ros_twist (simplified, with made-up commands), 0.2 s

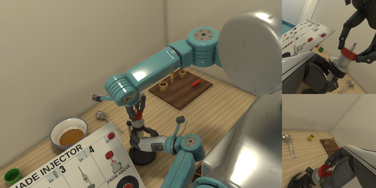R 482 -17 234, 2 1 -100, 39 -92 0, 33, tips 15 22 124, 24 70 125, 6 69 125. L 475 -13 143, 89 -31 -33, -33 -94 -1, 25, tips 16 -26 125, 24 -65 126, 6 -66 125. Base. Camera -16 375 857, 58 -49 -65, -71 -70 -10

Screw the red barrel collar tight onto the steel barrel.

right_twist: {linear: {x: 0.000, y: 0.000, z: 0.000}, angular: {x: 0.00, y: 0.00, z: 0.02}}
right_gripper: {position: 0.018}
right_thumb: {thumb_x: -0.003, thumb_y: -0.051, thumb_z: 0.010}
right_index: {index_x: 0.004, index_y: 0.021, index_z: 0.004}
right_middle: {middle_x: -0.001, middle_y: 0.028, middle_z: 0.008}
left_twist: {linear: {x: 0.000, y: 0.000, z: 0.000}, angular: {x: 0.00, y: 0.00, z: 0.00}}
left_gripper: {position: 0.010}
left_thumb: {thumb_x: 0.000, thumb_y: 0.000, thumb_z: 0.000}
left_index: {index_x: 0.000, index_y: 0.000, index_z: 0.000}
left_middle: {middle_x: 0.000, middle_y: 0.000, middle_z: 0.000}
cmd_vel: {linear: {x: 0.000, y: 0.000}, angular: {z: 0.00}}
